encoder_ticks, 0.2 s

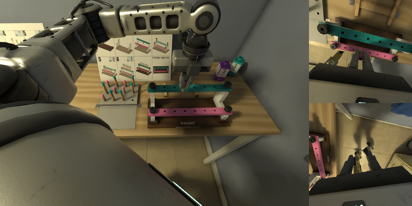R joints 94 59 -79 130 -80 99 100, 326 -203 232, 0 0 -100, -47 -88 0, 42. L joints 86 41 -81 108 89 -98 106, 415 145 188, -1 0 -100, 62 -79 -1, 12. Torso joints 462. Base. Head 37 53. Camera 100 45 487, 49 37 -79, 60 -80 0
3114,2716,1146,3527,1142,3179,3190,42,3025,2509,1128,3281,3066,939,3250,12,462,0,0,2048,2469,2647

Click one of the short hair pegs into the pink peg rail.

3114,2716,1145,3527,1142,3179,3190,42,3014,2398,1108,3196,3034,962,3272,0,462,0,0,2048,2468,2647
